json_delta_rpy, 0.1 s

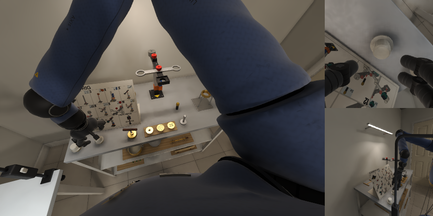R 466 299 99, 25 20 -95, -65 76 -1, 66, tips 0 -45 176, 15 44 178, -15 43 178. Base. Camera 129 -17 660, 61 -14 -78, -22 -98 0

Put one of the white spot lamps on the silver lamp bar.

{"arm": {"position": {"x": -0.8, "y": 0.8, "z": -8.7}, "grip": 0.39, "thumb": {"thumb_x": 0.0, "thumb_y": 5.2, "thumb_z": 0.0}, "index": {"index_x": 0.0, "index_y": -4.6, "index_z": 0.0}, "middle": {"middle_x": 0.0, "middle_y": -5.3, "middle_z": 0.0}}}
